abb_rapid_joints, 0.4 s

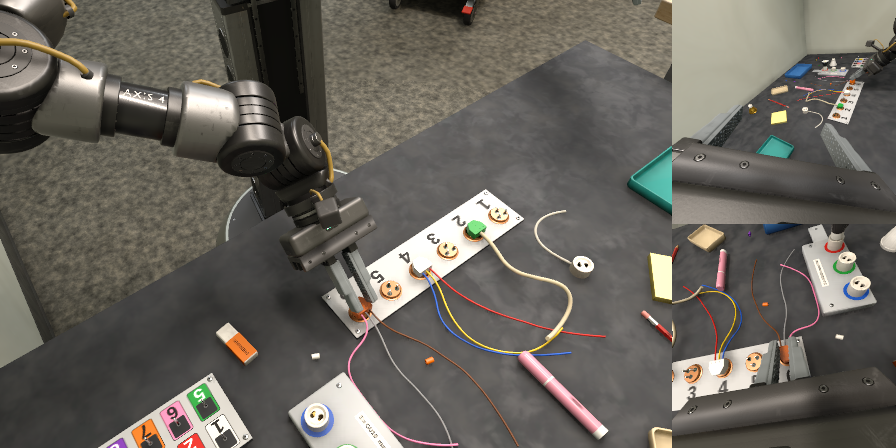R joints 78 27 -111 106 -35 -55 -45, 593 -123 45, 69 15 -71, 22 -98 0, 13. L joints -18 57 44 121 -57 13 -138, 458 438 275, 75 -59 -29, -65 -63 -43, 110. Torso joints 727. Base. Camera 903 -281 625, -58 24 -78, 41 91 -3
T_ROB_R: MoveAbsJ [78.4,27.3,-111.1,106.4,-35.4,-55.3,-45.4], vmax, fine, tool0;
T_ROB_R: g_MoveTo 13.3;
T_ROB_L: MoveAbsJ [-17.7,56.6,43.6,121.0,-57.2,13.3,-138.2], vmax, fine, tool0;
T_ROB_L: g_MoveTo 110.0;
Set_torso [727.2];
Set_base [0.0,0.0,0.0];

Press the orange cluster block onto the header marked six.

T_ROB_R: MoveAbsJ [78.4,27.6,-110.6,107.5,-37.1,-55.7,-44.0], vmax, fine, tool0;
T_ROB_L: MoveAbsJ [-17.8,56.5,43.6,121.0,-57.2,13.3,-138.4], vmax, fine, tool0;
